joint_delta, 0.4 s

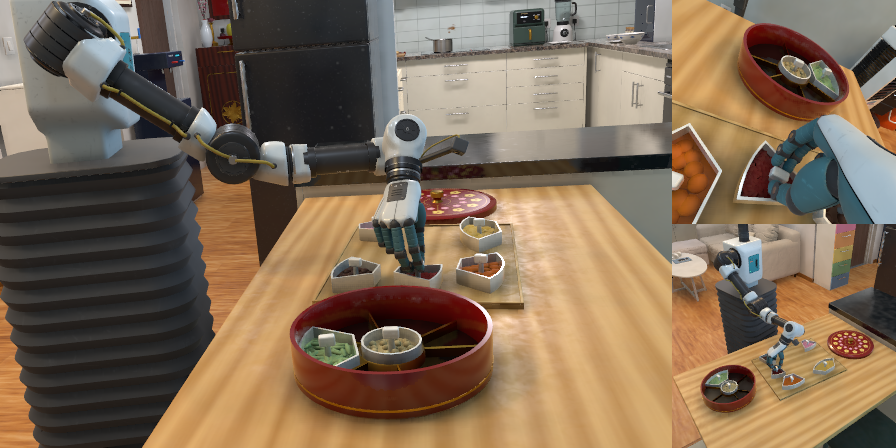R joints 46 -3 45 -39 -101 121, 569 -317 823, 15 -8 -99, -49 -87 0, 14, tips 15 32 125, 24 61 126, 6 62 125, -10 40 66, -21 39 60. Torso joints 339. Base. Camera 365 -1365 1215, 7 96 -28, 99 -9 -8

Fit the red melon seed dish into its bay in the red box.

R500500500500500500486t501508498i500495500m501495499r500500500l500500499 B500500500
